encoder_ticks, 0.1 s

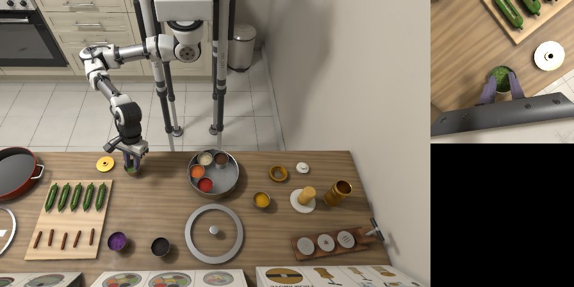R joints 90 84 -86 125 71 -88 -118, 653 -216 45, 28 -15 -95, -47 -88 1, 27. Torso joints 628. Base. Camera 1132 40 883, -55 5 -83, 6 100 2
3067,3008,1073,3470,2858,1042,706,27,628,0,0,2048

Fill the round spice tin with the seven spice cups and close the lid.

3062,3025,1107,3468,2891,1024,702,31,628,0,0,2048
